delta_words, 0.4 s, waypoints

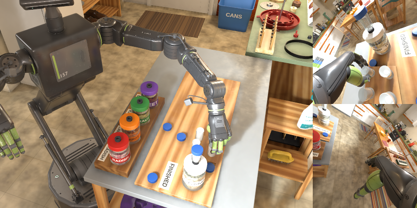R -445 710 609, 0 100 0, 65 0 -76, 96, tips 15 -12 123, 21 106 124, 4 106 125, -13 107 122, -28 104 102. L 212 904 742, 0 100 0, -17 0 98, 25, tips 15 -27 124, 23 -68 125, 6 -67 125, -10 -40 63, -21 -39 57. Base. Camera 991, 0 68 74, 100 0 0

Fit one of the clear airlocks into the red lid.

R down 1 near 1 tipaway 0 L left 25 up 75 away 1 tipaway 0 close 15t501486496i499508498m500507498r500500495l501500497 B500500500
